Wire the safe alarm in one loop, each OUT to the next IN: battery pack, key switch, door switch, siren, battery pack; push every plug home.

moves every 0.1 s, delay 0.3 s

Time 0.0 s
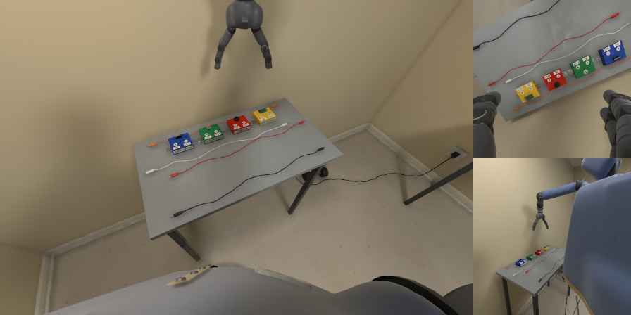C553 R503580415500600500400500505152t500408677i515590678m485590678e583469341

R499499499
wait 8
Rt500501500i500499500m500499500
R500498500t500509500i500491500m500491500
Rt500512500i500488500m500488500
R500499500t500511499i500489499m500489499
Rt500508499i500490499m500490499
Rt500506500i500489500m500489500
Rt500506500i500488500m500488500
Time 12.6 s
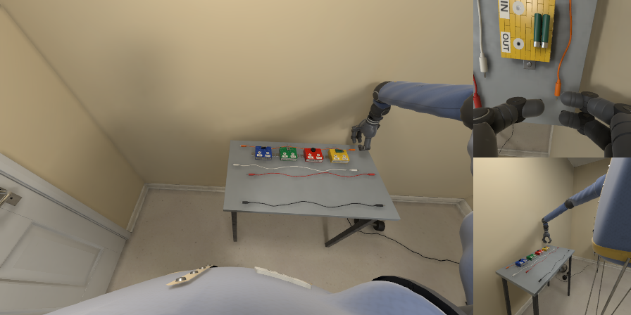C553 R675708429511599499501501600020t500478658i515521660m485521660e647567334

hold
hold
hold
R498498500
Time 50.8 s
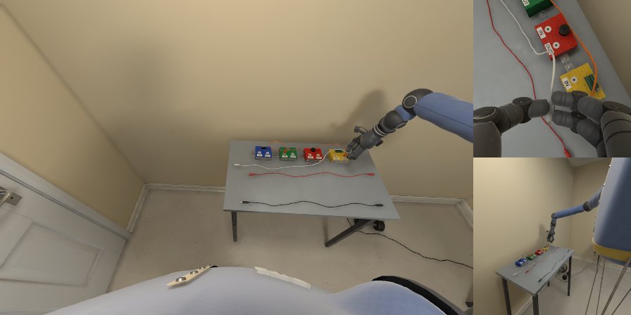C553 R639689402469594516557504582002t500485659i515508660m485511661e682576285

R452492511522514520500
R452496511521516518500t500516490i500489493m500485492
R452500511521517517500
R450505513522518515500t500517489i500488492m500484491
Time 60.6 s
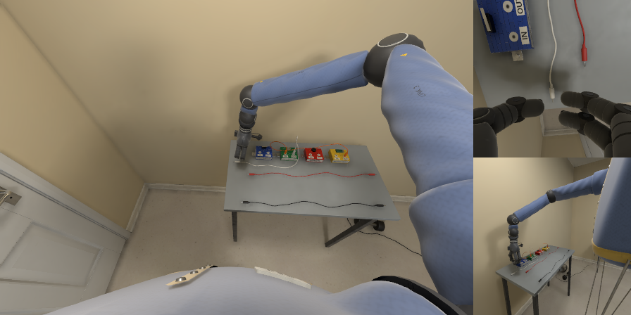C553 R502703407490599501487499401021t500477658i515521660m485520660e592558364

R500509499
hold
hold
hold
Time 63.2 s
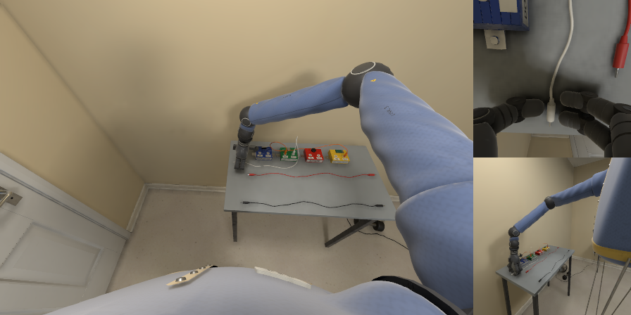C553 R501724407488599501493500400020t500478658i515520660m485520660e587572364

Rt500503500m500495500
Rt500503500i500496501m500495500
Rt500504500i500496501m500495500
Rt500499500i500496501m500501500
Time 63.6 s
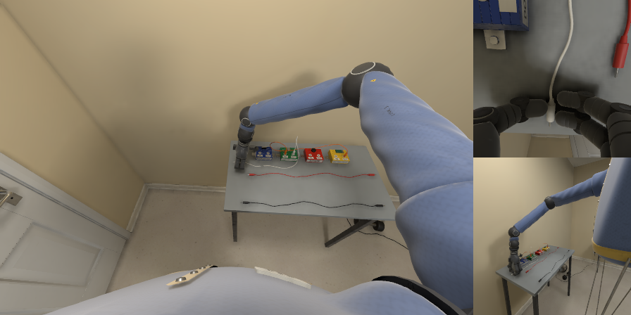C553 R501724407488599501493500400010t500483658i515515659m485515660e587572364

Rt500500499i500500501m500499499
Rt500503498i500499499m500497498
Rt500504498i500498499m500496499
Ri500498499m500496499
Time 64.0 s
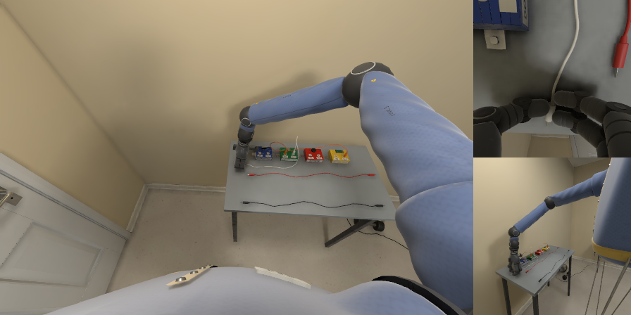C553 R501724407488599501493500400004t500485659i515511660m485511661e587572364

hold
hold
R500495499t500505498i500497499m500495498
R501490499500501500500
R503482500500504500500t500506497i500496498m500494497
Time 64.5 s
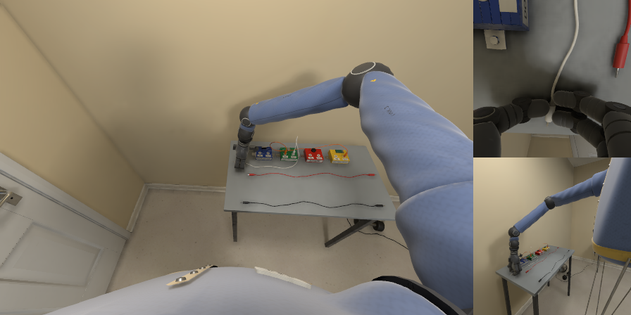C553 R501724407488599501493500400003t500485658i515511660m485511660e587572364

R505475500500508499500t500507497
R507468502500518498500t500507496
R507464503499527498500t500508496i500495497m500493496
R508464504498536498500e511491498
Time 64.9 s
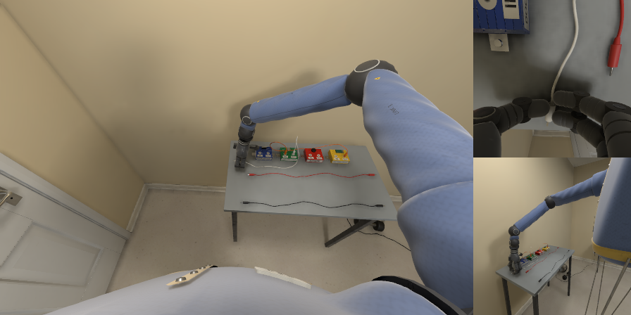C553 R502720407488599501491500400003t500485659i515510660m485511661e589570364

R508466506498542497500e506493499
R507470507497546497500t500509495i500494497m500491495e502497500
R507475506497546497500
R506477507496546497500t500510494i500493497m500490495
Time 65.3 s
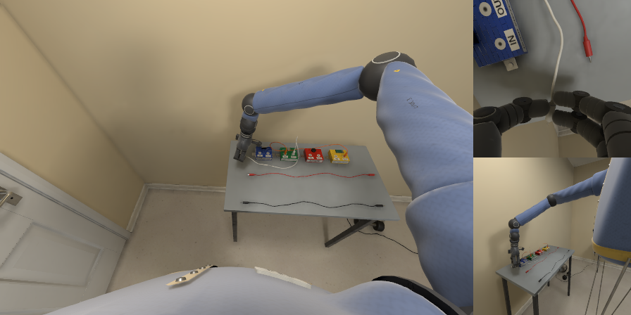C553 R506704409492600504447499415002t500486659i515510659m485511661e596564363

R505479507496546498500
R504482507496547499500
R504484507496546499500t500512493i500492496m500489494e497506500
R503486507495546501500e496493502
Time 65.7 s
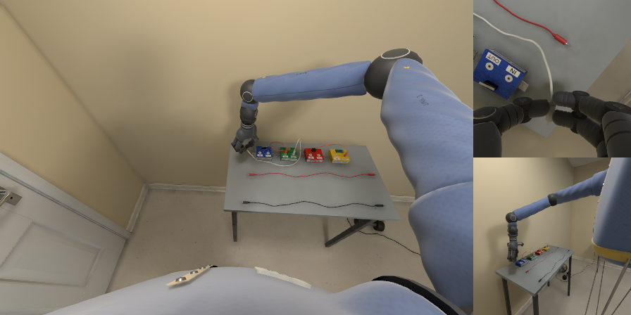C553 R509694412498600503408499460002t500486659i515509659m485511661e597564362

R503486508494546502500e496481503
R504487507493545503500t500513492i500491495m500487493e504491499
R506488507492544505500e516508493
R507491506492542508500t500514492e525519489
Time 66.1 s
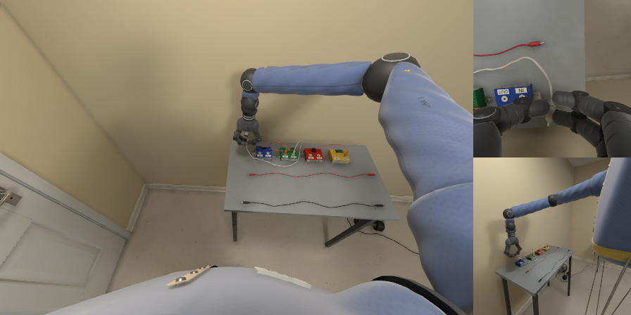C553 R511687416498600497407499536002t500486659i515509660m485511661e597562362

R508492506493539511500e534527484
R509493504493537514500t500515490i500490494m500486492e545535475
R511494504494537518500e553539468
R512495503497535521500t500516489i500489493m500485491
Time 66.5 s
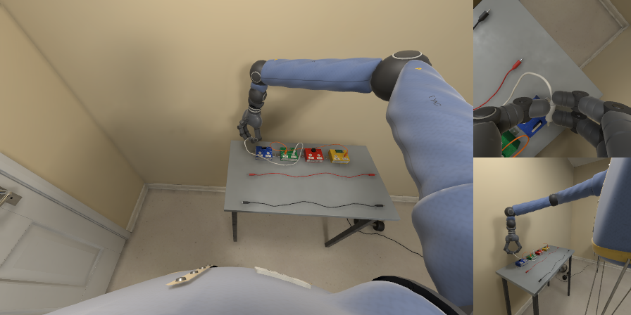C553 R514683419487599491441500581002t500486659i515509660m485511661e604565360

R512497501499533523500
R512499500502530523500
R512500500504528523500t500517489i500488493m500484491
R511501499507526522500e548543438
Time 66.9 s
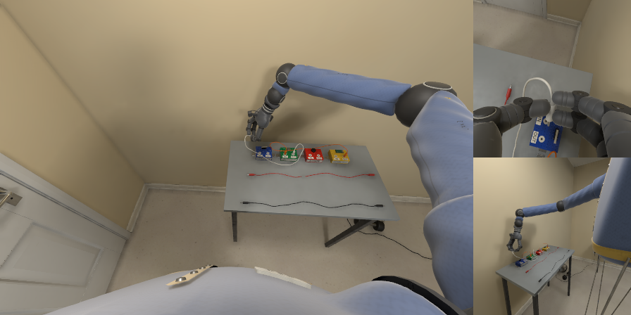C553 R517681421460592497492500600002t500486659i515509660m485511661e625580347

R510502498509525521500t500518488i500487492m500483490e541540438
R508502497510524519500e532540440
R508504496511524517500t500519487i500486492m500482489e523541443
R507506496512524516500e515541447
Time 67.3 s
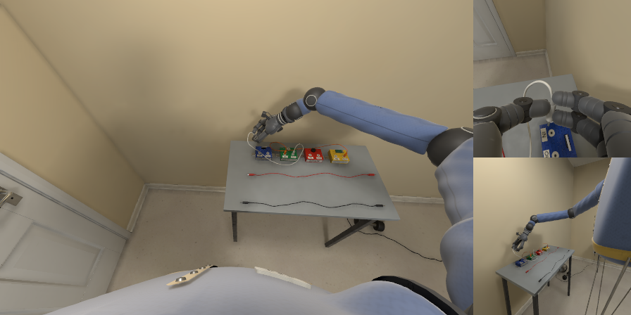C553 R522681422437575522533500594002t500486659i515509660m485511661e647597324

R506507496513524514500e507542452
R506508496514524512500t500520486i500485491m500481489e498545457
R505511495514525511500e488550461
R505515495515526510500t500521485i500484490m500480488e476556465
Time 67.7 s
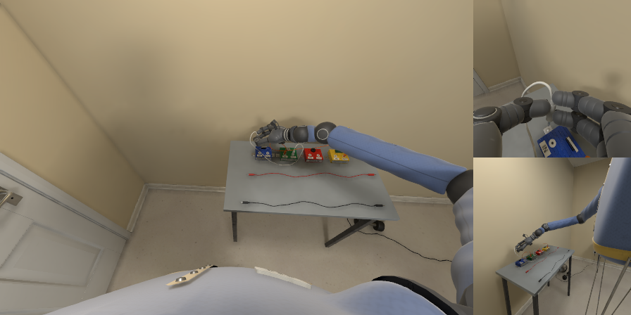C553 R526683423435553554564500577001t500486659i515509660m485511661e658613302

R504521495515525508500e465560471
R503527495514522505500t500522484m500479487e459557477
R502528496511518503500e460548483
R500525497507511502500t500523483i500483489e469533490
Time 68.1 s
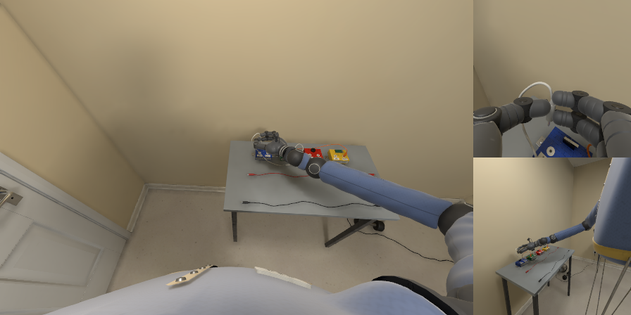C553 R530687423452532582586501550001t500486660i515509660m485511662e654632286

R499519498504506500500e480519495
R498509498i500482489m500478486
Rt500522484i500483490m500479487
R498499499500501500500t500519487i500486491m500481489
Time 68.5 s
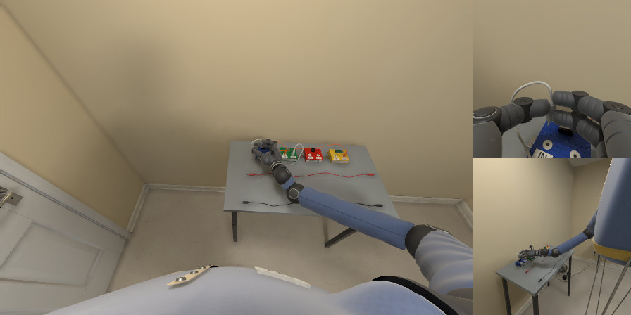C553 R532698423472517594596501529001t500486660i515509660m485511662e641650279

hold
R498500499
R497506498502500497500
R496511498503499496500
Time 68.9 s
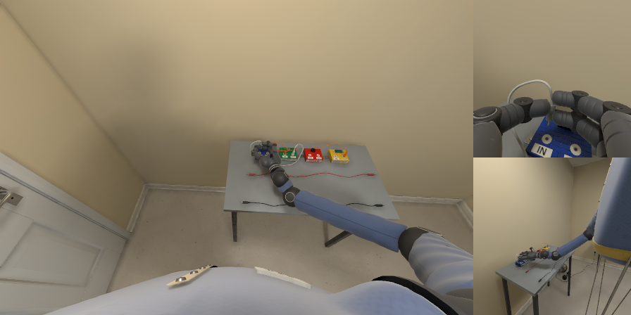C553 R532701422474515595596500526001t500486660i515509660m485511662e638653279

R496512498503499496500
R497508498502499497500
R499507498501500498500
R499504499
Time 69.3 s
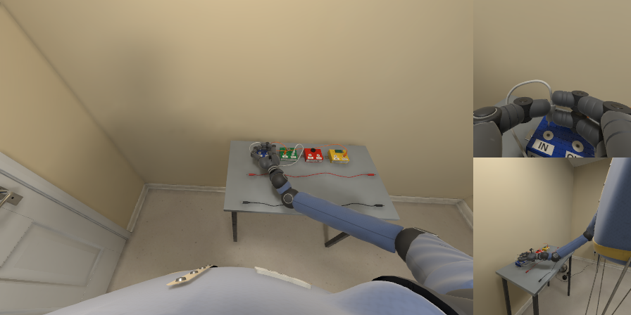C553 R531704422474514596596497527001t500486660i515508660m485511662e636654278

R499503499
R499503500
R499504500
R498504499t500520486i500485491
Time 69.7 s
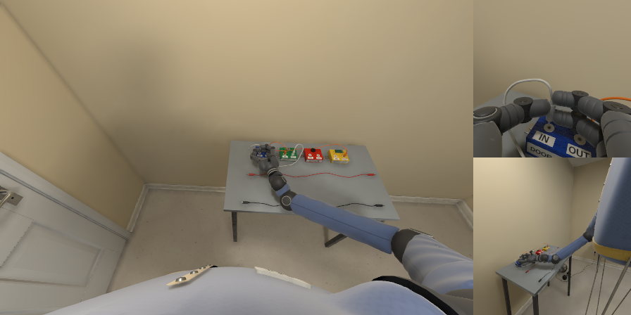C553 R531707422474513596596493527001t500486660i515508660m485511662e634656278

Rt500522484i500483489m500479487
Rt500525482i500481488m500477485
Rt500526480i500480486m500475484
hold
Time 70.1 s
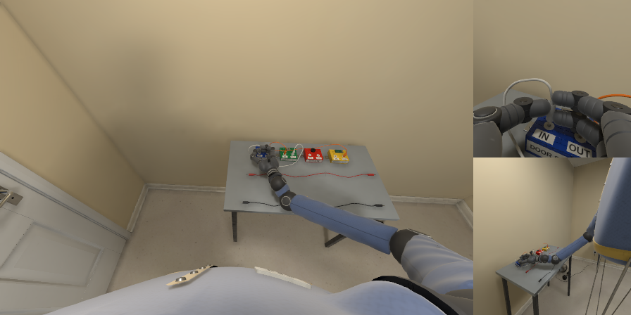C553 R531709422474513596596493527001t500486660i515509660m485511662e634657278

R498500499
R498504499
R498508499
R498510499
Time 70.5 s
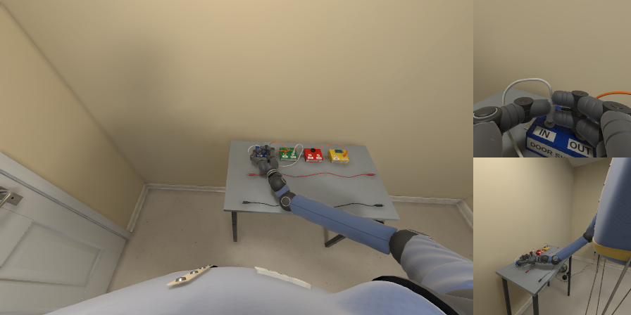C553 R531709422474513596596493527001t500487660i515509660m485511662e633657278

R498510500
R498509500
R498510500
R498511500
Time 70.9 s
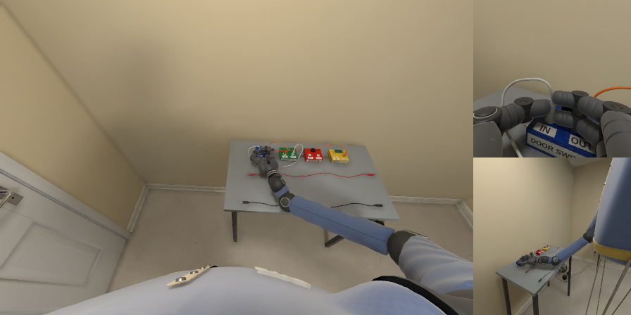C553 R531711422474512596596493527001t500487660i515509660m485512662e632658278

R499512499
hold
hold
R499500500
R498500500i500480487m500475484
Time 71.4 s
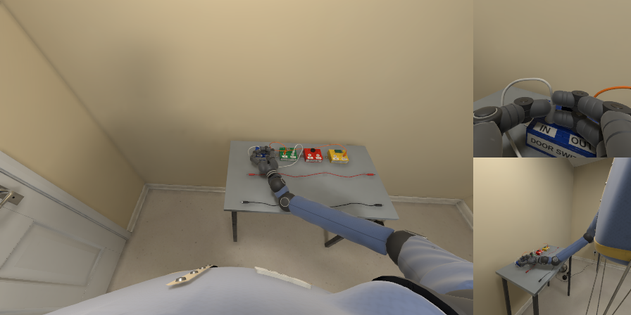C553 R531711423474512596596493527001t500487660i515509660m485511662e632658279

Rt500518486i500487491m500483488
Rt500503495i500501497m500498495
Rt500492500i500511500m500508498
Rt500490501i500513501m500510499
